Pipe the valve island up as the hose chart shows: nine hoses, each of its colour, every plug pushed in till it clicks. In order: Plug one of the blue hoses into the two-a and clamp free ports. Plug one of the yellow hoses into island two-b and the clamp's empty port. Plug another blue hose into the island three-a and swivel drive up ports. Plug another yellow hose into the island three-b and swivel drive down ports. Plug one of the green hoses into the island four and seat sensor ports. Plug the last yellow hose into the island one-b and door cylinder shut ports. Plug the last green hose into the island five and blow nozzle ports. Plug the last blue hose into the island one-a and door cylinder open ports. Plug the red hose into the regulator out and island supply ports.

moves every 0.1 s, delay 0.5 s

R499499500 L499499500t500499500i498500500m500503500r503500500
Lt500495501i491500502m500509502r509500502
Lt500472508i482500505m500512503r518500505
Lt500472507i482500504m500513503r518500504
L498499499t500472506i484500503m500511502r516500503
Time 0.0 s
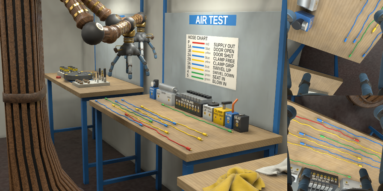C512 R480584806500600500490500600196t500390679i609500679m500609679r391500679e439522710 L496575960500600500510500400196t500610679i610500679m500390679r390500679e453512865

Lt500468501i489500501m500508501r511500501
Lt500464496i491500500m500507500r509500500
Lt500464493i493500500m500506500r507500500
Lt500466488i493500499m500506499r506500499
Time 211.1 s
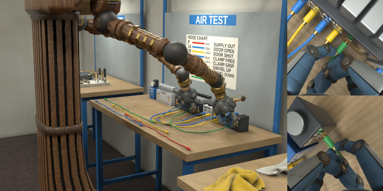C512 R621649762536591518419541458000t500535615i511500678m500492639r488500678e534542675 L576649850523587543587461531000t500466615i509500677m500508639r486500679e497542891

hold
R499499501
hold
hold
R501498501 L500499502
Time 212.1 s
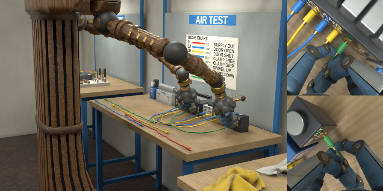C512 R621649762536591518419541458000t500535615i511500678m500492639r488501678e534542675 L576649850523587543587461531000t500466615i509500677m500508639r486500679e497542891

R509497506 L509497507501500499500i490506494
R510497507 L510497508i486511491
R511497507t500499505 L511497509t500500506i485511490
R511497508 L511498509t500500507
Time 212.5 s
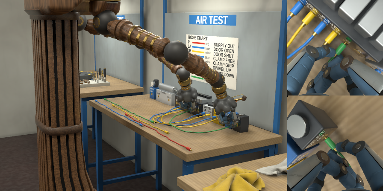C512 R622649762536592518419540458000t500535615i511505678m500492639r488505678e535542677 L577649851523587543587462531000t500466615i509496676m500508639r485496679e497542890

R511497508t500500506 L510498508
R510498507 L510498508i485511490
Rt500500507 L509498508
hold
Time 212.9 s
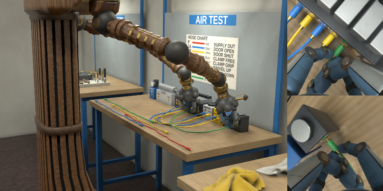C512 R624648763535592518418540458000t500535615i511510678m500492639r489510678e537541679 L578648851523587543587462531000t500466615i508492676m500508639r485491679e497542890

hold
R504499504t500499506m500496494 L505500505t500502503i494506498m500504495
R500500502t500499503i493492497m500496494r507492497 L501500503i496503498m500504494r507508497
R495501499 L495501501t500501504
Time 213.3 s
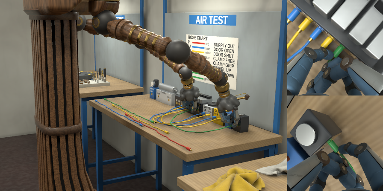C512 R626648764535592518418539458000t500535615i511513677m500492639r489513677e538541681 L580648852522587543587462531000t500465615i508489675m500508639r485488679e498542889

R491502496m500496494 L490503498t500500505
R489502495 L488503496t500500506r508506496
R489501496t500499504i492499496r508499496 L488501496t500500507i495498497r509502496
R492501497
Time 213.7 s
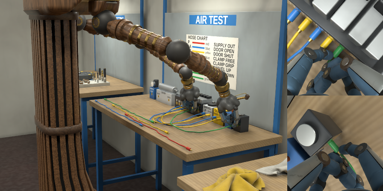C512 R626648764535592518418539458000t500535615i511513677m500493639r489513677e538541681 L580648852523587543587462531000t500465615i508489675m500508639r485487679e498542889

L494500499
R495500499 Lt500502502i495498497m500504494r508500496
Li496500497r508502496
Rt500499503r507502496 Lt500501503i503500500r497500500
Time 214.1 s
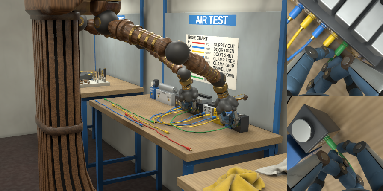C512 R624648763536591518419540458000t500534614i512506678m500492639r488505678e536542677 L578648852524587544587461531000t500466615i508494676m500508639r484495680e497542891

Ri492502496r507499496 Lt500500504
Ri493501496r507497496 Lt500500505i503498500r497496500
Rt500500504i493501496r507497496 Lt500500506i503500500r497498500
Ri493501496r507497496 Lt500500507i503503500r497501500
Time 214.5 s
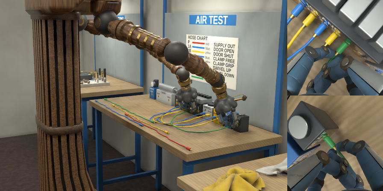C512 R622649763536591519419541458000t500534614i512504678m500492640r489504678e534542676 L577649851524587544586460531000t500465615i508494676m500507639r485497680e497542891

Rt500500505r507497496 Lt500500506i503504500r497503500
Lt500502503i503504500m500504494r497504500
Li503503500m500504494r497502500
Li503502500r497501500
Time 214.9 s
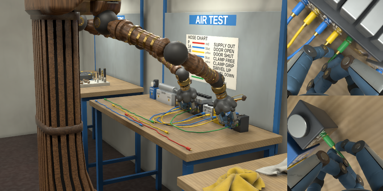C512 R622649762536591519419541458000t500534614i512502678m500492640r489502678e534542676 L576649851524587544587461531000t500466614i511494676m500507639r483497680e497543891

Lt500501504i503501500r497501500
Li503500500m500504494r497501500
Lt500500505i503500500r497500500
Lt500500506i503500500r497500500
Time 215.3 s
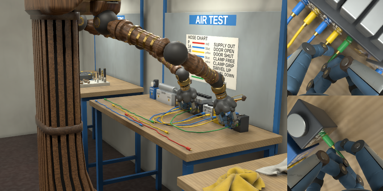C512 R622649762536591519419541458000t500534614i512501678m500492639r489500678e534542676 L576649851524587544587461531000t500465615i514498676m500506640r479499680e497543891

Rt500499503i503500500r497500500 Lt500500507i503500500r497500500
Rt500499504 Li503500500r497500500
Rt500499505i503500500r497500500 Li503500500r497500500
Rt500500506i503500500r497500500 Lt500502503i503500500m500504494r497500500
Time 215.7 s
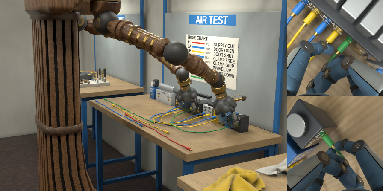C512 R622649762536591519419541458000t500534615i512500678m500493640r489500678e534542676 L576649851524587544587461531000t500466614i518500675m500507639r476500679e497543891

Rt500500507i503500500r497500500 Li503500500r497500500
Ri503500500r497500500 Li503500500r497500500
Ri503500500r497500500 Li503500500r497500500
Rt500498503i503500500m500496494r497500500 Lt500500504i504500500r497500499
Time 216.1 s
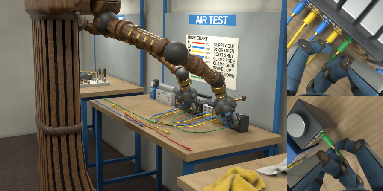C512 R622649762536591518419541458000t500534614i513501678m500492639r487500678e534542676 L576649851524587544587461531000t500465615i521500675m500507640r473500679e497543891

Ri503500500r497500500 Lt500500505i504500500r497500499
Ri503500500r497500500 Lt500500506i505500501r497500500
Ri503500500r497500500 Lt500500506i505500501r497500499
Rt500500504i503500500r497500500 Lt500500507i506501502m500504494r497500499
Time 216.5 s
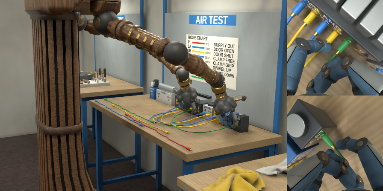C512 R622649762536591518419541458000t500535615i516500678m500493640r484500678e534542676 L576649851524587544587461531000t500466614i524500675m500507640r469500679e497543891

Rt500500505i503500500r497500500 Li507501502m500504494r497500499
Rt500500508i507500500m500492489r493500500 Lt500501506i514501504m500508489r489500501
R498496500i507500500r493500500 L498496499t500501505i515501504m500508489r489500501e502497497
R497493500t500500507i507500499r493500499 L497492498i516501505r488500501e503494497
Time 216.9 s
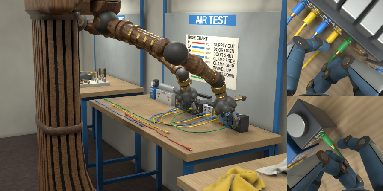C512 R622649762536591519419541458000t500534614i520500678m500493639r481500678e534542676 L576649851524587544587461531000t500465615i528500675m500507639r466500678e497543891

R496489499i507500499r493500499 L496486496t500501506i513500502r488500501
R494485498t500499505i508500499r491500500 L492481494499498500500i511499500r488500500
R490481498500502500500i510500501r489500501 L485477497499495500500t500501507i510499499m500508489r488500500
R486479497500504500500i511500502r488500502 L476476501498493500500i510499499r489500500
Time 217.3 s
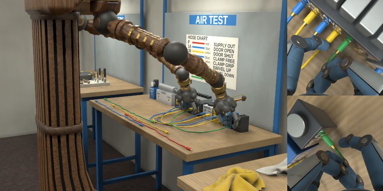C512 R622649762536591519419541458000t500535615i524500678m500492639r477500677e534542676 L576649850524587544587461531000t500465615i531500675m500506640r461500678e497542891

R480479497499506501500t500500506i512500502r488500502 L466478507497489501500i511500500
R475480498499508502500i512500501r488500501 L459481513497485501500i509500500e489496524
R472483498499511502500t500500507i512499501r488500501 L455485517497484501500t500501505e486498527
R468486498500513502500i512499501r488500501 L454489519496483501500e482503529
